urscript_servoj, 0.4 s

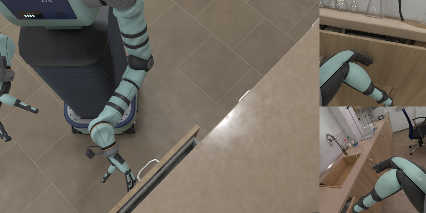R joints 113 48 -87 136 78 -110 -130, 445 -4 1167, 60 68 -41, 68 -71 -18, 81, tips 13 -10 103, 18 89 104, 3 90 105. L joints 19 11 -23 88 -18 -72 151, 572 198 811, 76 -24 -60, -31 -95 -1, 81, tips 13 10 103, 18 -87 105, 4 -92 105. Torso joints 274. Camera 649 359 1952, -30 -1 -95, 0 100 -1
servoj([1.9753, 0.8437, -1.5210, 2.3746, 1.3541, -1.9139, -2.2650]) # right
rq_move(0) # right
set_thumb([0.013, -0.010, 0.103]) # right
set_index([0.018, 0.089, 0.104]) # right
set_middle([0.003, 0.090, 0.105]) # right
servoj([0.3362, 0.1914, -0.4002, 1.5317, -0.3104, -1.2623, 2.6300]) # left
rq_move(0) # left
set_thumb([0.013, 0.010, 0.103]) # left
set_index([0.018, -0.087, 0.105]) # left
set_middle([0.004, -0.092, 0.105]) # left
set_torso([0.274])

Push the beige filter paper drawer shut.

servoj([1.9762, 0.8427, -1.5209, 2.3747, 1.3553, -1.9147, -2.2642]) # right
servoj([0.4439, 0.1930, -0.3259, 1.3651, -0.3207, -1.2186, 2.6604]) # left
set_index([0.019, -0.092, 0.103]) # left
set_middle([0.004, -0.091, 0.105]) # left
